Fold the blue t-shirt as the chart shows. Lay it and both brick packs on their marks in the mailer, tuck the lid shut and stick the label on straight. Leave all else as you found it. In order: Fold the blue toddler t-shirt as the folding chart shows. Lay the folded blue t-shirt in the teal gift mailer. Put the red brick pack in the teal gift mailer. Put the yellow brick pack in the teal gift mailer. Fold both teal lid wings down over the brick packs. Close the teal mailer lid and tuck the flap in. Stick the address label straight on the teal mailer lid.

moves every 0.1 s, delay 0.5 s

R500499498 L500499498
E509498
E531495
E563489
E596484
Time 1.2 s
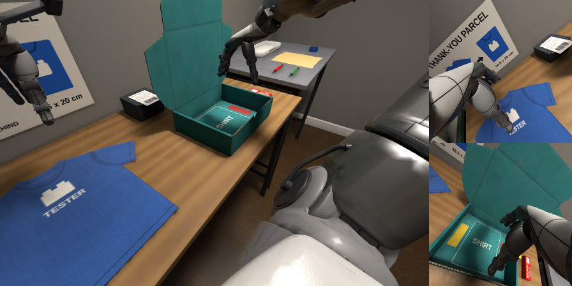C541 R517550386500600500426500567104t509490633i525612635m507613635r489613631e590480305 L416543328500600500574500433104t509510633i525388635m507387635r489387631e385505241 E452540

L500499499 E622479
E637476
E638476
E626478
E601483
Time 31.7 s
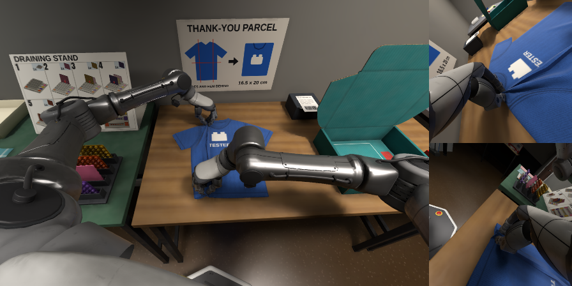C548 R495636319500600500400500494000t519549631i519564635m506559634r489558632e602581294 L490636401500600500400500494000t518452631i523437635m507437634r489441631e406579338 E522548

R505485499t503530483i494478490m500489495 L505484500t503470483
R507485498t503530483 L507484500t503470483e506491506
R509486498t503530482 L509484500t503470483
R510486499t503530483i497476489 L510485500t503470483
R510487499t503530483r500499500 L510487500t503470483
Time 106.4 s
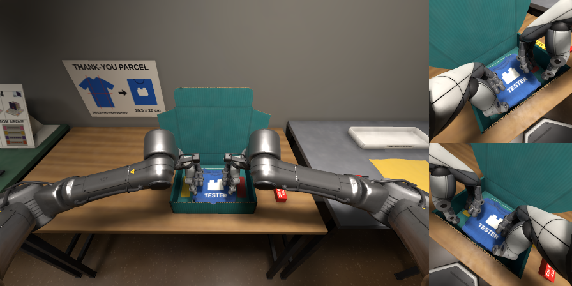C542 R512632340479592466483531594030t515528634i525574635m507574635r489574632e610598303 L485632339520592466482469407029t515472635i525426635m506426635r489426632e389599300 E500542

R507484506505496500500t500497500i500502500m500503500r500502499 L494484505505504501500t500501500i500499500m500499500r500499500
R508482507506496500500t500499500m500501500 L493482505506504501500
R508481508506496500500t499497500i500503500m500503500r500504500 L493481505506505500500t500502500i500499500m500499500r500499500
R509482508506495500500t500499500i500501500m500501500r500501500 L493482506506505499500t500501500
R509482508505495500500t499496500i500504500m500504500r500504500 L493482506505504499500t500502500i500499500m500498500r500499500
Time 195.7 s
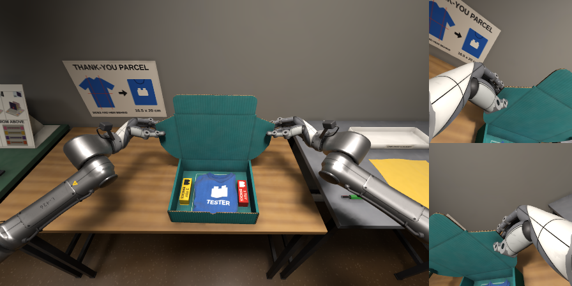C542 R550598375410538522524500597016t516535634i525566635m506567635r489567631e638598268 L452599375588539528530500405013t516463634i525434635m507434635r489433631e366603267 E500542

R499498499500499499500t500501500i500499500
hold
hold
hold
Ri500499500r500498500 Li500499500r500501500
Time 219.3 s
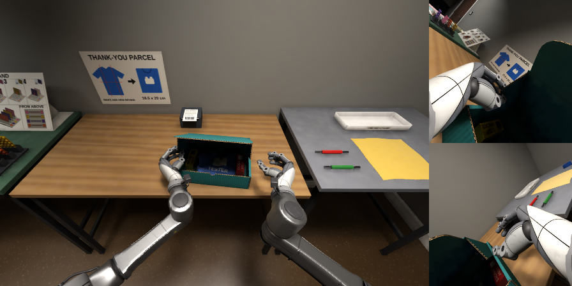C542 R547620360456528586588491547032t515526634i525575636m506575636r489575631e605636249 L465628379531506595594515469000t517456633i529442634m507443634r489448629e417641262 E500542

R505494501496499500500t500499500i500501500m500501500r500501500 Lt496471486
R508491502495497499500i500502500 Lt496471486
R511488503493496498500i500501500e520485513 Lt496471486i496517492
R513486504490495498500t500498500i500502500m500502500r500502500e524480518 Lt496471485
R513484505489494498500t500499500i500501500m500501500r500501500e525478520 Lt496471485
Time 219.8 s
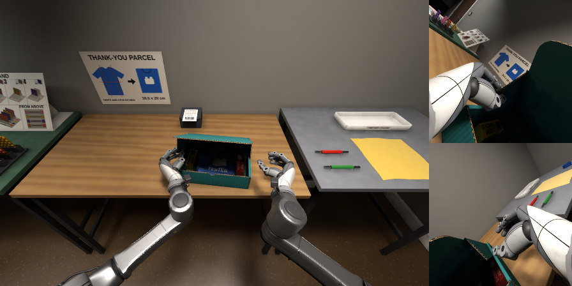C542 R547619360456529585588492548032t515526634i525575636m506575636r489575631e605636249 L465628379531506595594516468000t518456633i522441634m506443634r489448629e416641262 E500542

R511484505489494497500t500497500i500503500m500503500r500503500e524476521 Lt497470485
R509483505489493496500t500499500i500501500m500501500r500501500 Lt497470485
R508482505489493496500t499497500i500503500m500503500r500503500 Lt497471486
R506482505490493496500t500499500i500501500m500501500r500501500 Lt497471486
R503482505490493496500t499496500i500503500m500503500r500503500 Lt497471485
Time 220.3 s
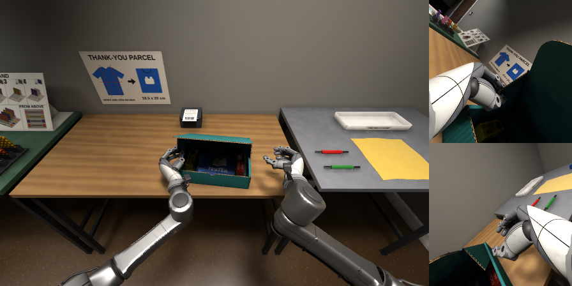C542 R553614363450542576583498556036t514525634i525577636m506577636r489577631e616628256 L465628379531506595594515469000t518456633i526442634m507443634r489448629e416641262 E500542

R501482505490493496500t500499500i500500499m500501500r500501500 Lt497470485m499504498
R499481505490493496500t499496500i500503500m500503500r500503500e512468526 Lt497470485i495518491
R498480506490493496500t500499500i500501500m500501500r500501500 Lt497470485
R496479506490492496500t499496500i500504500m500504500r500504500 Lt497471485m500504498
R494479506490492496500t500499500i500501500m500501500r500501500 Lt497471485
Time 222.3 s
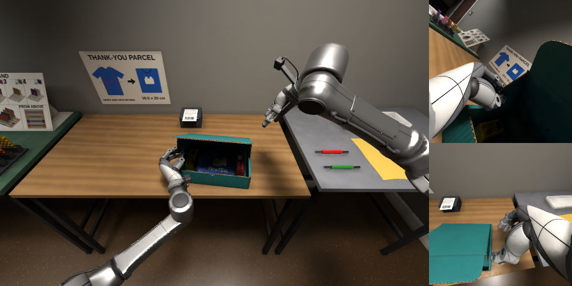C542 R541584373456590498541522588064t512511634i525591635m507591636r488592631e619574307 L465628379531506595594515469000t518455633i525441635m506443634r489448629e416641262 E500542

R468497502498491493500i500502500e474479518 Lt499471485
R470498501498492493500i500502500m500502500r500503500e473484516 Lt498470485
R471498500499493494500i500501500m500502500e473488514 Lt498470485
R472500499500494495500e477487511 Lt498470485
R473503499500495495500t500499500i500501500e478483510 Lt498470485
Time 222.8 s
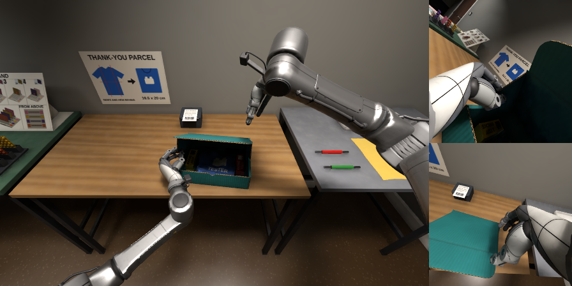C542 R526582375473595485527523594072t511507634i525595636m507595636r488596631e605563320 L465628379531506595594516469000t518455633i521441634m506443634r489448629e416641262 E500542

R474505499500495496500e478486509 Lt498470485
R474506499500496496500e476496508 Lt498471485
R474508499500496496500e473502508 Lt498470485
R474510498501496496500r500501500e474502507 Lt498470485
R477509498 Lt497470485
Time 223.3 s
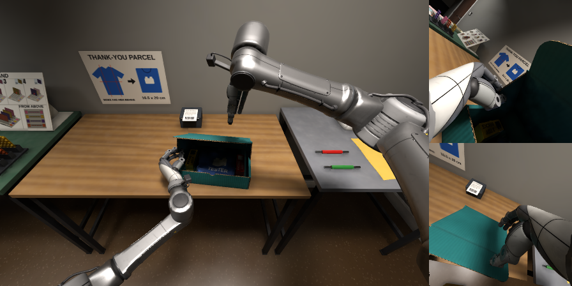C542 R511583376487597479517523596077t511505634i525597636m507598636r488598631e592554327 L465628379531506595594516469000t518455633i521441634m506442634r489448629e416641262 E500542

R481508498501499498500 Lt497470485i500519491
R486506498 Lt497470485
R490505498501499499500 Lt497471485
Lt497470485i502519491
Lt496470485
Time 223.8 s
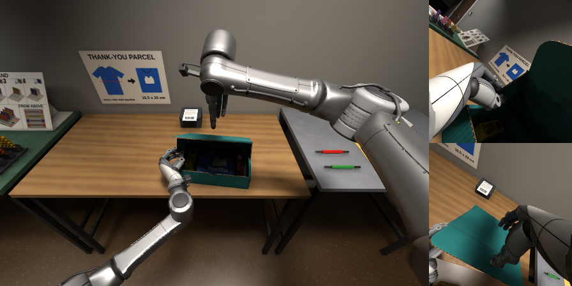C542 R497587376496598479512522597078t511504634i525598636m507598636r488599631e579553331 L465627379531506595594516468000t518455633i521441634m506442634r489448629e417641262 E500542

Lt496471485
Lt497470485i492516493m500503499
Lt497469484i491515493
Lt498468484i493516492
Lt497470485i497519491
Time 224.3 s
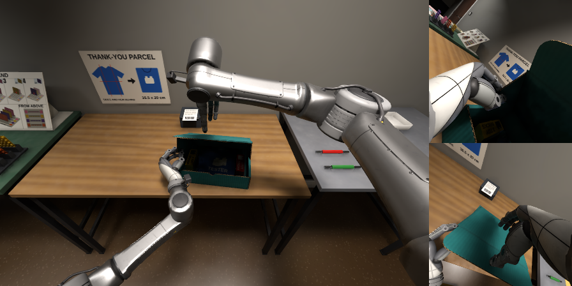C542 R493590375498598479511521597078t511504634i525598636m507598636r488599631e574554331 L465627379531506595594515469000t518456633i529442634m506443634r489448629e417641262 E500542

R501499499 Lt497470485
Lt497470484
Lt498469485i491517492
Lt498469485
Lt498469484i493518491
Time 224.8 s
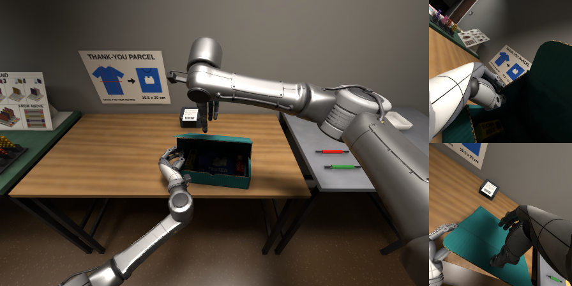C542 R493590375498598479511521597078t511504634i525598636m507598636r488599631e574554331 L465627379531506595594515469000t518456633i528441635m506443634r489448629e417641262 E500542

R501500499 Lt498470484i496520490
R500501499 Lt498470484
R500503499 Lt499469485
R500504499 Lt498470485
R500505500500501500500 Lt498470485
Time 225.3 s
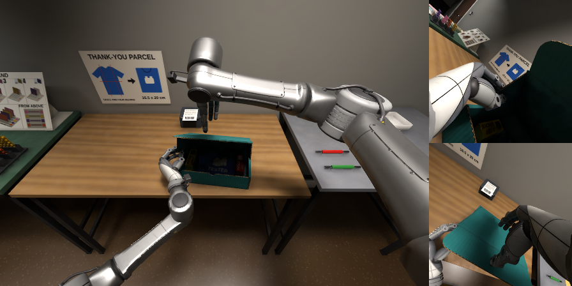C542 R493590375498598479511521597078t511504634i525598636m507598636r488599631e574554331 L465627379531506595594515469000t518455633i526441635m506442634r489448629e417641262 E500542

R500506500 Lt498470485
R500507499 Lt498470485
R499507498 Lt498470485
R499506498 Lt498470485
R500505498 Lt498470485
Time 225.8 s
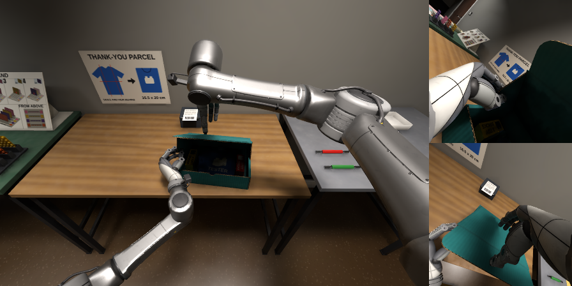C542 R493592375498598479511521597078t511504634i525598636m507598636r488599631e574555331 L465627379531506595594516469000t518455633i524441635m506442634r489448629e417641262 E500542

R500505498 Lt498470485
R500505496 Lt498470485
R499505494 Lt498470485
R499505494t500499499 Lt498470485
R500506494 Lt498470485
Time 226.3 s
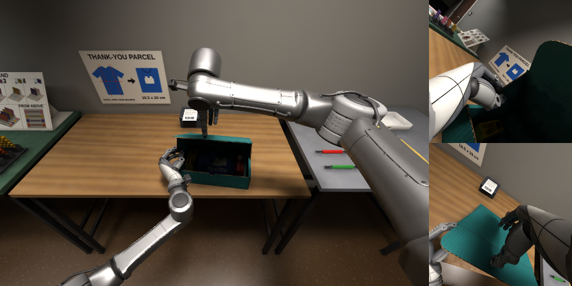C542 R493596375498598479512521597078t511504634i525598636m507598636r488599631e574557331 L465627379531506595594516468000t518455633i524441635m506442634r489448629e417641262 E500542

R500507494 Lt498470485
R500507494 Lt498470485
R500507495t500499500 Lt498470485
R501508496501500500500 Lt498470484i498519491
R501509496502500500500 Lt498470484
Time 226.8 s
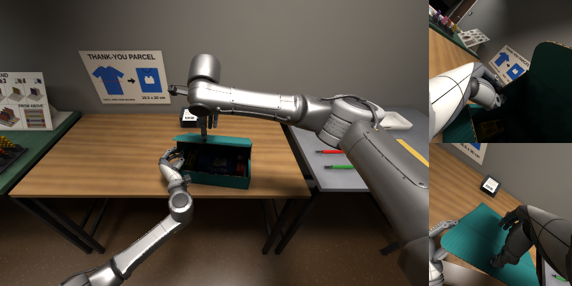C542 R492598373497598479512521597078t511504634i525598636m507598636r488599631e575559331 L465628378531506595594516468000t518455633i524441634m506442634r489448629e417641262 E500542

R501509497t500502501 Lt498470484
R501508497502500500500 Lt498470484m500504498
R501507498503500499500t501504501 Lt498470484
R501506498t501507501 Lt497469485
Rt501509501 Lt497470485m500505498
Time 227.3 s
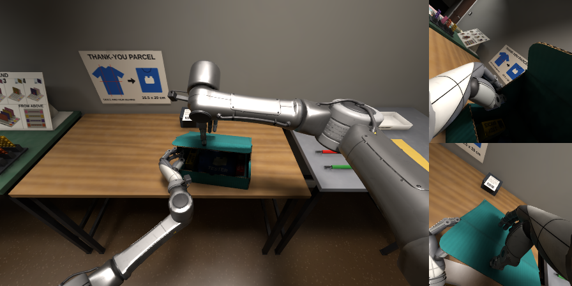C542 R492602372497598480512521597081t510501633i525598636m507598636r488599631e575562331 L465628379531506595594516468000t518456633i518442634m506442634r489448629e417641262 E500542

Rt502510501 Lt497470485
Rt502511501 Lt497470485
Rt502511501 Lt496470485
Rt502511501 Lt496470484
R500503499502500500500t502511501 Lt496469484i503519491
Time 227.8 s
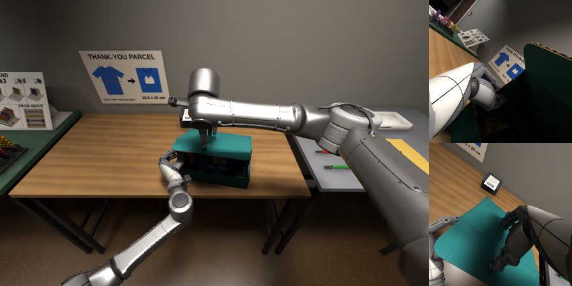C542 R492604371498598481512519597083t510499633i525598636m507598636r488599631e575563330 L465628379531506595594516468000t518456633i519442634m506442635r489448629e416641262 E500542

R500504498503500500500t502510500 Lt496469484
R501505497504500500500 Lt495470484
R501506497505501499500t501509500 Lt495470484
R501507497505501499500 Lt495470484
R501507497504500499500 Lt495470484
R501506498504500499500 Lt495470484r500501500
Rt501508501 Lt494469484
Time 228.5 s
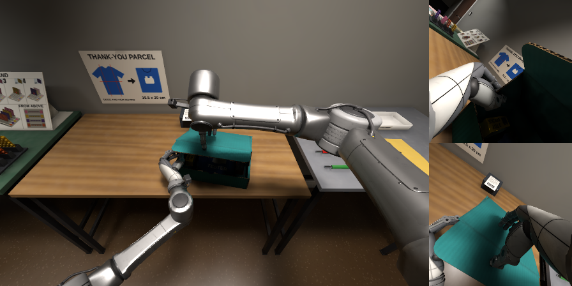C542 R492605371497599483512517598078t511504633i525598636m507598636r488599631e576564330 L465628379531506595594516468000t518456633i519442634m506442635r489448629e416641262 E500542

R501504498502500500500 Lt494469484
Lt494469484m500506497
Lt494469484
Rt501507501 Lt494469484i502519491
R501502500 Lt493469484
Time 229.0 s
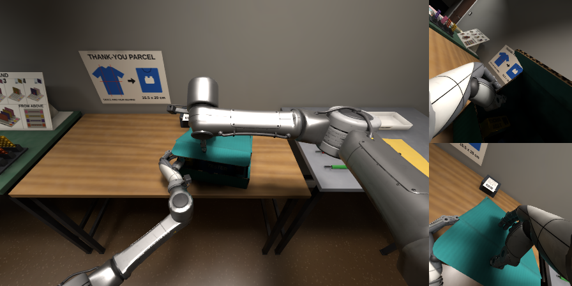C542 R492606370498599488512512598078t511504633i525598636m507598636r488599631e576565330 L465628379531506595594516468000t518456633i519442634m506442635r489448630e417641262 E500542

R501501501501500500500t501506501i499501500m500501500 Lt493469484i501517492
R501499501500500500500 Lt493469484i498513494
R501497501t501506501i500502500m500502500r500501500 Lt493469484i498513495
R501496502500500500500e499494501 Lt493469484i499514494
R500495502499500500500t501504500r500502500 Lt493470485
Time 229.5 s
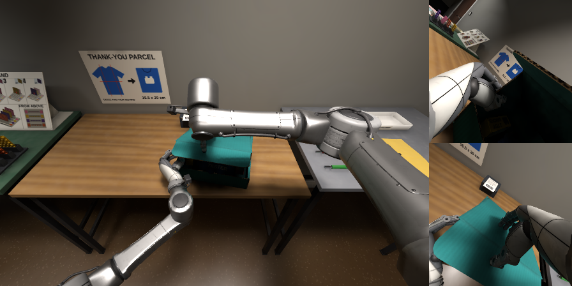C542 R492606370498599488512512598078t511504634i525598636m507598636r488599631e576565330 L465628379531506595594516468000t518456633i524442634m506443635r489448630e416641262 E500542

R499494502499500500500t501503500 Lt493470485i498514494
R499493501499500500500t500502500i500501500m500501500 Lt493470485i497513495
R500493501499500500500t500499500 Lt493470485
R500492501499500500500 Lt493470485i497513494
R499492500498500500500t499495500i500501500m500501500r500501500 Lt493470485i497515494
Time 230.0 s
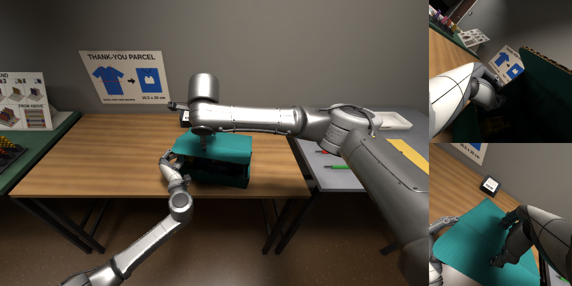C542 R492605371498599485512515598079t511505635i525600636m507600636r488600631e576563330 L465628379531506595594516469000t518456633i525442635m506442635r489448630e417641262 E500542

R499492499 Lt493470485i497515493
R499492499499501501500t499495500i500502500m500502500r500502500 Lt493471485r500501500
R500492499498501501500t499496500i500502500m500502500 Lt493471485i498516493
R500492499498500500500t500497500 Lt493471485
R499492499498500500500t500498500i500502500m500502500r500502500 Lt493471485r500499500
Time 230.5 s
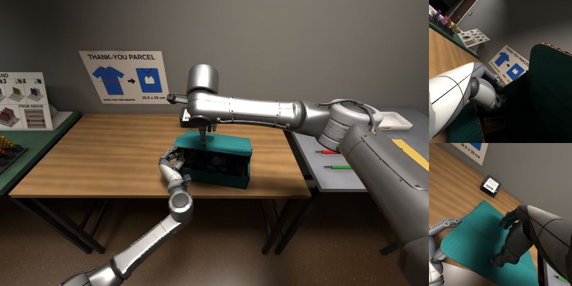C542 R491601372498598482512518598080t511505634i525601636m507601636r488601631e574561331 L465628379531506595594515469000t518455633i525441635m506442634r489448629e417641262 E500542

R498492498498500501500 Lt493471485i497515493
R498492498498500501500t500498500i500502500m500502500r500502500 Lt493471485
R499493497497500500500 Lt493471485r500501500
R499493497m500502500r500502500 Lt493471485
R498493497498500500500 Lt493471485
